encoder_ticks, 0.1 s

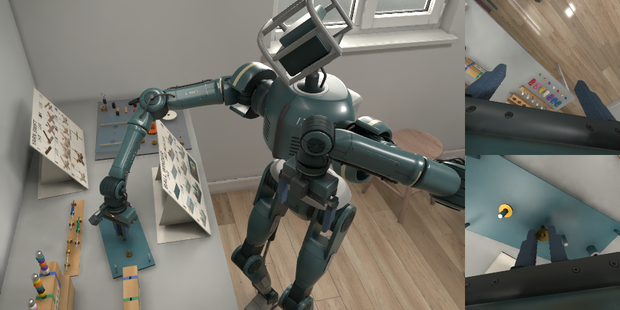R joints 83 38 -117 66 -81 59 6, 543 -303 830, 0 0 -100, 36 -93 0, 19. L joints 139 57 -106 110 -57 106 -124, 358 260 1247, 0 0 -100, -4 100 0, 110. Torso joints 453. Base. Camera 926 625 1932, -54 -56 -63, -73 68 2
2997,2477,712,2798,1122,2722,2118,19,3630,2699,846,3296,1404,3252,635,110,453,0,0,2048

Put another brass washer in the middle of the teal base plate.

2988,2471,713,2788,1122,2716,2115,1,3630,2699,846,3296,1404,3252,635,110,453,0,0,2048
